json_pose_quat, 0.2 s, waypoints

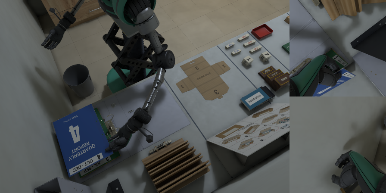R 478 -158 915, 71 65 25, 56 -33 -76, 30, tips 15 24 124, 21 70 125, 4 70 125, -12 70 121, -27 72 109. L 462 613 898, 100 -2 9, -9 -6 99, 0, tips 16 -43 122, 21 -54 124, 5 -55 123, -12 -56 123, -27 -56 109. Base. Camera 405 918 1824, -22 -42 -88, -84 54 -5
{"right": {"position": [0.478, -0.158, 0.915], "rotation": [0.578, -0.611, 0.048, -0.539], "gripper": 0.030, "thumb": [0.015, 0.024, 0.124], "index": [0.021, 0.070, 0.125], "middle": [0.004, 0.070, 0.125], "ring": [-0.012, 0.070, 0.121], "little": [-0.027, 0.072, 0.109]}, "left": {"position": [0.462, 0.613, 0.898], "rotation": [0.509, 0.496, 0.458, 0.534], "gripper": 0.000, "thumb": [0.016, -0.043, 0.122], "index": [0.021, -0.054, 0.124], "middle": [0.005, -0.055, 0.123], "ring": [-0.012, -0.056, 0.123], "little": [-0.027, -0.056, 0.109]}, "base": [0.000, 0.000, 0.000]}

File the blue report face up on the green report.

{"right": {"position": [0.478, -0.159, 0.915], "gripper": 0.031}, "left": {"position": [0.462, 0.614, 0.895], "rotation": [0.513, 0.494, 0.461, 0.529], "thumb": [0.019, -0.081, 0.097], "index": [0.019, -0.028, 0.108], "middle": [0.005, -0.044, 0.118], "ring": [-0.011, -0.048, 0.120]}}
